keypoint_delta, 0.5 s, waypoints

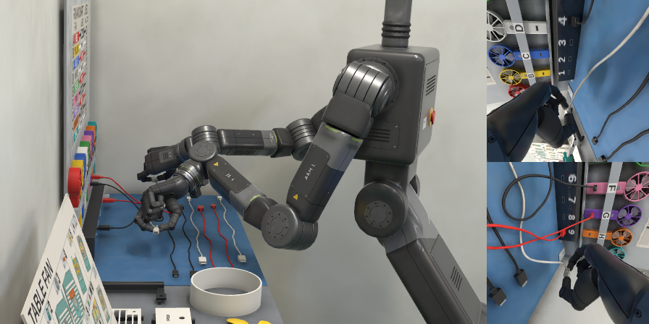R -223 525 1938, -27 64 72, -94 0 -35, 5, tips 18 34 106, 20 61 108, 6 46 62, -10 44 55, -22 42 50. L -164 534 1519, 5 65 -76, 100 0 7, 2, tips 17 -36 105, 18 -60 107, 6 -45 61, -10 -43 55, -22 -42 50. Base. Camera 601, 1 23 97, 100 -6 0

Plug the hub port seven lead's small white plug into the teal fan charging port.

R515476466471501490483501488t501512494i501487493m500500500r499501500l501500500 L506468507480498498489498501t501492495i502509495m500500501r500501500l500500500 B500500500
